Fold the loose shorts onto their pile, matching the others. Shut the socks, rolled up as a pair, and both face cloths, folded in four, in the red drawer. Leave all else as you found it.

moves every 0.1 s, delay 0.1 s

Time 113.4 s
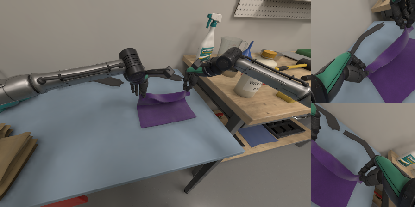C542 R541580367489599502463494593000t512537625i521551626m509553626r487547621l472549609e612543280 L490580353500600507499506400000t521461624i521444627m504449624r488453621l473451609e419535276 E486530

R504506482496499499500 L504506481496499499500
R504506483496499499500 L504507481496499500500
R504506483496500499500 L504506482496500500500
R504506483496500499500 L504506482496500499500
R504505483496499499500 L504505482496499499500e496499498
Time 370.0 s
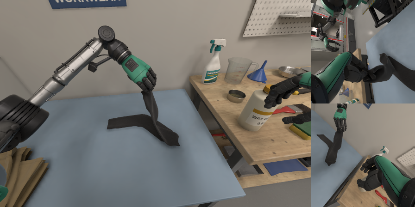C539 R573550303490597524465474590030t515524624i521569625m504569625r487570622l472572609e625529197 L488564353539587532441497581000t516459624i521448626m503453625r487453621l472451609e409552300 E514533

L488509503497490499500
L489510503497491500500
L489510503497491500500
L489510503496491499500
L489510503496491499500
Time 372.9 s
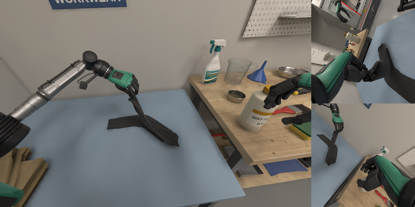C539 R573551303490597524465474590030t515524624i521569625m504569625r487570622l472572609e625529197 L469580368531591528410519539000t515458624i521448626m503453625r487453621l472451609e401556294 E514533

L492506514498495498500
L491506513497495498500
L491506512497495498500
L491506510498494498500
L492506507498494498500
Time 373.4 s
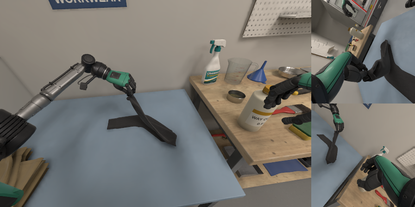C539 R573551303490597524465474590030t515524624i521569625m504569625r487570622l472572609e625529197 L465583375533591527408524531000t516458624i521448626m503453625r487453621l472451609e403557295 E514533

L491507504498494497500
L492508502498495498500
L492508500498495499500
L492509499498495499500
L491510498499494499500
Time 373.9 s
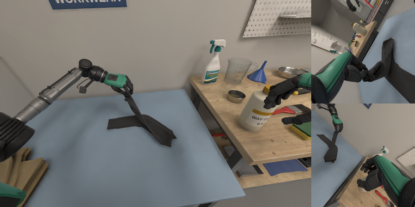C539 R573551303490597524465474590030t515524624i521569625m504569625r487570622l472572609e625529197 L461587376533590527406528521000t516458623i521448626m503453625r487453621l472451609e401559292 E514533

L491511498499494499500
L491511498498494499500
L491512498498495499500
L491512497498495499500t506461476
L491513497499495500500
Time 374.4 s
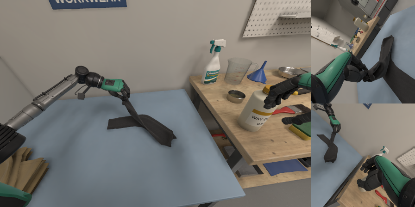C539 R573551303490597524465474590030t515524624i521569625m504569625r487570622l472572609e625529197 L457592375532591527405530511000t516458623i521448626m503453625r487453621l472451609e397561288 E514533

L491513496499495500500e490499491
L494508497499496499500
hold
L500499500
hold
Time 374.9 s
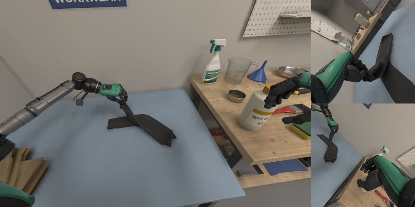C539 R573550303490597524465474590030t515524624i521569625m504569625r487570622l472572609e625529197 L454596374531591528405531505000t516458623i521448626m503453625r487453621l472451609e394560285 E514533

hold
L497504498500499500500
L494508496499498500500
L492510495499497499500
L492510496499497499500
L492511495
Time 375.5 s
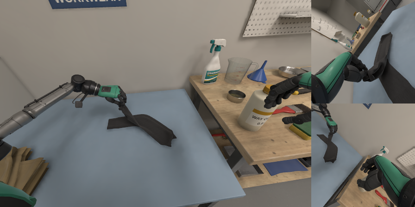C539 R573550303490597524465474590030t515524624i521569625m504569625r487570622l472572609e625529197 L451599373531591528405532502000t516458623i521448626m503453625r487453621l472451609e392561282 E514533

L492510495499498499500
L492510495499497499500
L492510496499497499500
L493510496499497499500
L493511495499497499500
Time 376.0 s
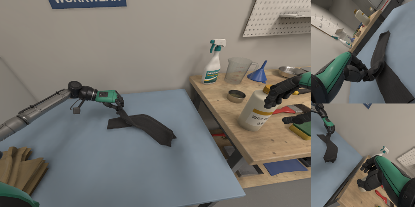C539 R573550303490597524465474590030t515524624i521569625m504569625r487570622l472572609e625529197 L447604370531591528406533497000t516458623i521448626m503453625r487453621l472451609e390561279 E514533

L493511495
L493510495499498500500
L492510496
L492510496499498501500
L493511496
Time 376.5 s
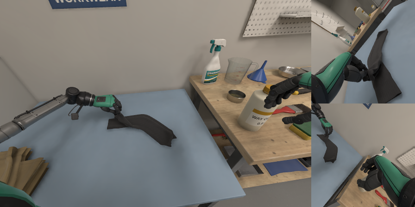C539 R573550303490597524465474590030t515524624i521569625m504569625r487570622l472572609e625529197 L444610368531591528406534493000t516458623i521448626m503453625r487453621l472451609e388561276 E514533

L493511496499499501500
L493511496499499501500
L493511496499499501500
L494510496499499501500
L493511495499499501500
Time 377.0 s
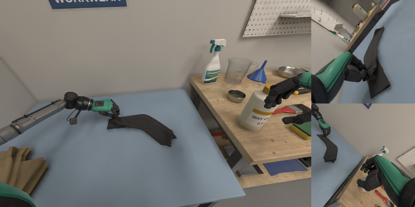C539 R573550303490597524465474590030t515524624i521569625m504569625r487570622l472572609e625529197 L440615366529592527406532491000t516458623i521448626m503453625r487453621l472451609e388562275 E514533

L493511496499499501500
L494510496499499501500
L496507498
hold
L500500500
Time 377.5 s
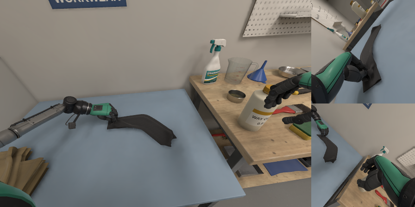C539 R573550303490597524465474590030t515524624i521569625m504569625r487570622l472572609e625529197 L437620365527593526405530489000t516458623i521448626m503453625r487453621l472451609e387562274 E514533

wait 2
Lt505463478i497526487m502511493r500499500
Lt503478488i498514493m501501496r500492501l498494501
Lt500503499i500495499m500487501r500482502l499484501
Lt499517501i500486500m501483500r500481501l500482500
Lt499521502i501481500m501485500r501488499l501486500
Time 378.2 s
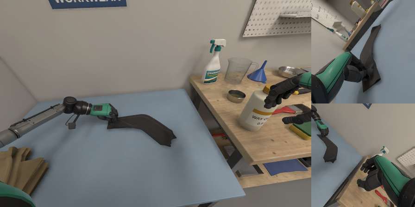C539 R573550303490597524465474590030t515524624i521569625m504569625r487570622l472572609e625529197 L437620364527593526405530489000t515458622i520444626m503446625r487442623l471441610e387562274 E514533

Lt500519502i501485500m501486500r501492499l501493499
Lt500507500i500495499m500493500l501495499
Lt500501500r500497500
hold
Ll500499500
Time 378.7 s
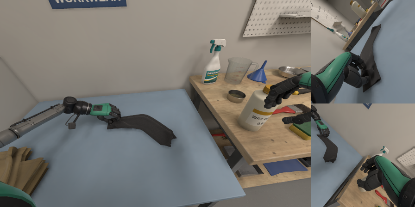C539 R573550303490597524465474590030t515524624i521569625m504569625r487570622l472572609e625529197 L437620365527593526405530489031t515476624i521430625m504431625r488431622l473429609e387562274 E514533

hold
hold
L498488498499500501500e495489499
L496477497498501502500
L496471497498503504500
L501474496497506505500
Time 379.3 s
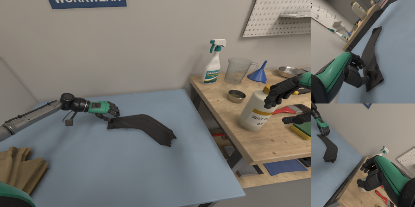C539 R573550303490597524465474590030t515524624i521569625m504569625r487570622l472572609e625529197 L436613364525594524404528490031t515476624i521430625m504431625r488431622l473428609e385558274 E514533

L506476496496507505500
R500500500 L510477495496508506500
L515478495496508506500
L520478494497508506500
L526480494497508506500
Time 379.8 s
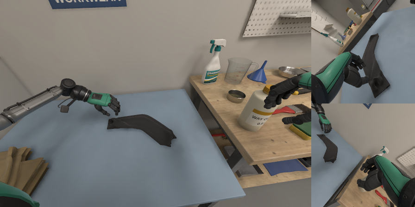C539 R573550303490597524465474590030t515524624i521569625m504569625r487570622l472572609e625529197 L442602361518597515402518501031t515476624i521430625m504431625r488431622l473428609e387556278 E514533

L529482493496508506500
L534484493496509506500
L535487493497508506500
L524491496498505504500
L510496498
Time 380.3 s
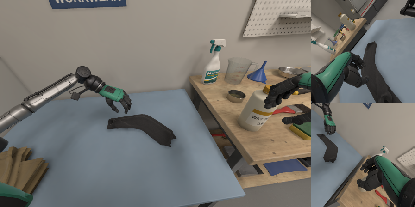C539 R573550303490597524465474590030t515524624i521569625m504569625r487570622l472572609e625529197 L457595357510599508401509514031t515476624i521430625m504431625r488430622l473428609e394557286 E514533

hold
hold
hold
L514500496500503500500
L528500492499507501500e511502511
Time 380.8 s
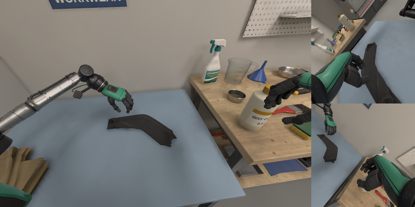C539 R573550303490597524465474590030t515524624i521569625m504569625r487570622l472572609e625529197 L458595357510599507401509514031t515476624i521430625m504431625r488431622l473428609e395558286 E514533

L537501489499509502500
L536502490499508503500
L535504489499508503500
L533504489499508502500
L532506489498509502500
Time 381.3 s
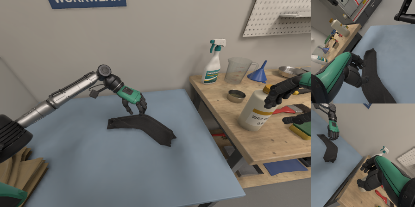C539 R573550303490597524465474590030t515524624i521569625m504569625r487570622l472572609e625529197 L476597351506600504404505529031t515476624i521430625m504431625r488430622l473428609e403560293 E514533

L531506490498509502500
L530507490499508503500
L530508489499508503500
L529508489499508502500
L529509489499508502500
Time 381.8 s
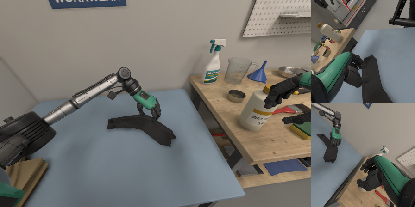C539 R573550303490597524465474590030t515524624i521569625m504569625r487570622l472572609e625529197 L491600346502600501409502542031t515476624i521430625m504431625r488430622l473428609e414563299 E514533

L527511490500508501500e520502508
L527513489500507501500
L525516489500506500500
L525520489500506500500
L523524489500506500500
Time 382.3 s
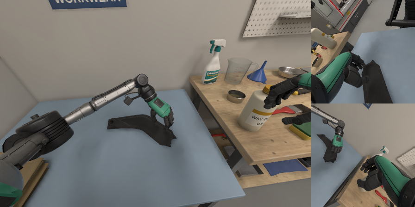C539 R573550303490597524465474590030t515524624i521569625m504569625r487570622l472572609e625529197 L504608341500600500415500553031t515476624i521430625m504431625r488430622l473428609e424566302 E514533

L521523490500506499500
L513516493
hold
L501500500
hold
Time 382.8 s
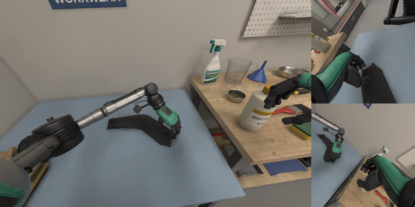C539 R573550303490597524465474590030t515524624i521569625m504569625r487570622l472572609e625529197 L510615339501600500418501558031t515476624i521430625m504431625r488430622l473428609e429569302 E514533

hold
L499506500500500501500
L499512499
L499516499
L499515499
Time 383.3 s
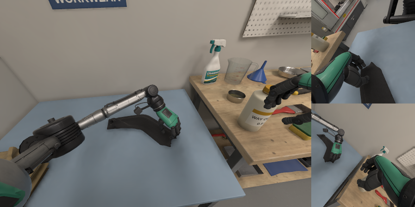C539 R573550303490597524465474590030t515524624i521569625m504569625r487570622l472572609e625529197 L510620339500600500418500557031t515476624i521430625m504431625r488430622l473428609e430570302 E514533

L499510499
hold
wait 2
L499501500
L499502500
L500503500
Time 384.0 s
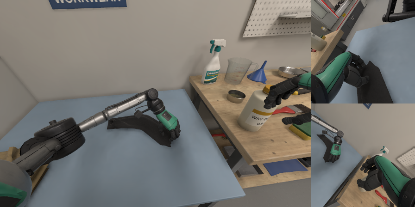C539 R573550303490597524465474590030t515524624i521569625m504569625r487570622l472572609e625529197 L510622338500600500418500558031t515476624i521430625m504431625r488430622l473428609e430571301 E514533

L500503500
L500503500
L500503500
L500503500
L500503500
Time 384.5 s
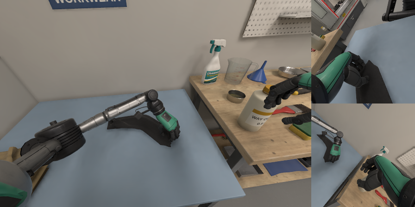C539 R573550303490597524465474590030t515524624i521569625m504569625r487570622l472572609e625529197 L510623338500600500418500557031t515476624i521430625m504431625r488430622l473428609e430572301 E514533

L500502500
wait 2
Lt500496500i500504500m500504500r500505500l500505500
L500502500m500505500
Lt500496500i500504500r500505500l500505500
L500503499t500496500i500504500m500505500r500505500l500505500
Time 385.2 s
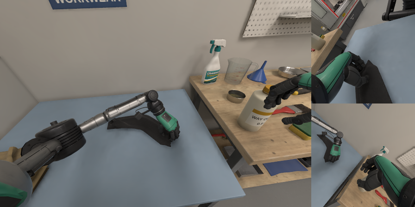C539 R573550303490596524465474590030t515524624i521569625m504569625r487570622l472572609e625529197 L510624339500600500418500557025t515474624i521434625m504434625r488435622l473432609e430572301 E514533

Lt500496500i500504500m500505500r500505500l500505500
Lt500495500i500504500m500505500r500505500
Lt500495500i500504500m500505500r500506500l500504500
Lt500495500i500504500m500505500r500505500l500504500
L500502499t500494500i500504500m500505500r500506500l500504500
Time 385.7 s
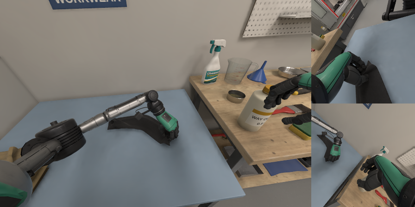C539 R573550303490596524465474590030t515524624i521569625m504569625r487570622l472572609e625529197 L510624339500600500418500557015t515470625i521439625m504441625r488442622l473439609e430572301 E514533

Lt500494500i500505500m500505500r500506500l500504500
L500503500t500494500i500505500m500505500r500506500l500504500
Lt501493500i500505500m500505500r500506500l500504500
Lt500493500i500505500m500506500l500505500
L500503499t500497499i500506499m500506499l500505500
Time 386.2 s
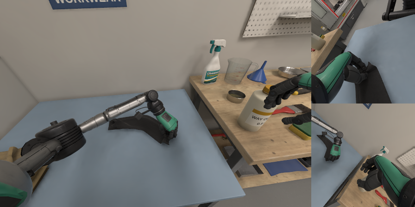C539 R573550303490596524465474590030t515524624i521569625m504569625r487570622l472572609e625529197 L510623339500600500418500557004t515465626i521445626m504447626r488451622l473445609e430572301 E514533

L500503499i500507499m500506499l500505500
Li500507498
Lt502480494i499508497m500505497l500502500
Lt504464485i498515492m501509494
Lt507451473i497522488m501512492
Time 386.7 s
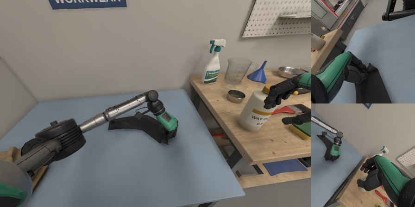C539 R573550303490596524465474590030t515524624i521569625m504569625r487570622l472572609e625529197 L510623339500600500418500557001t515465625i521449626m504450626r488452622l473451609e430572301 E514533

Lt507452472i498524487m502513492
Lm501514492
hold
Li498526487m503514492
Lt507454473
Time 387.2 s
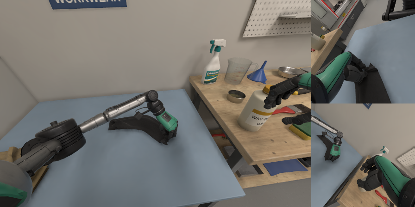C539 R573550303490596524465474590030t515524624i521569625m504569625r487570622l472572609e625529197 L510624339500600500418500557000t515460625i521445627m503450626r488453622l473451609e430572301 E514533

hold
L500503499i498528486m503514492
Lm503515492
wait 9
L502497497501500503500
L505492496503499505500
L508490495503498505500
L509492495503498504500
L509495494502499503500
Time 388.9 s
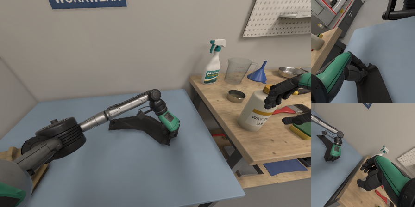C539 R573550303490597524465474590030t515524624i521569625m504569625r487570622l472572609e625529197 L512621337494600503417494556000t516460625i521445627m503451626r488453622l473451609e431570302 E514533

L510496494501499502500
L512497494501498502500
L513498494501498502500
L514498493502498502500
L515498493
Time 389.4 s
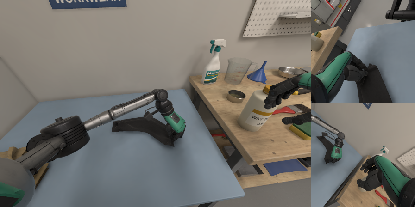C539 R573550303490597524465474590030t515524624i521569625m504569625r487570622l472572609e625529197 L517620334490599505416489554000t516459625i521445627m503451626r488453622l473451609e435570303 E514533

L517499492501498501500
L516500493501498502500
L511500495
hold
hold
